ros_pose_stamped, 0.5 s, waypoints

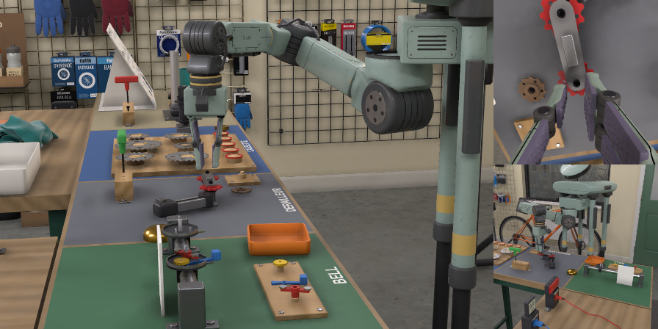R 608 67 76, 0 0 -100, 100 6 0, 19. Base. Camera 309 1680 452, 13 -96 -23, -99 -13 -1
pose: {position: {x: 0.6075, y: 0.0668, z: 0.0764}, orientation: {x: 0.686, y: 0.728, z: 0.000, w: 0.000}}
gripper: {position: 0.0186}
base: {forward: 0.0000, left: 0.0000, turn_left: 0.000}

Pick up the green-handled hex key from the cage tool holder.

pose: {position: {x: 0.6248, y: 0.0654, z: 0.1444}, orientation: {x: 0.812, y: 0.584, z: 0.001, w: 0.001}}
gripper: {position: 0.0805}
base: {forward: 0.0001, left: 0.0000, turn_left: 0.000}
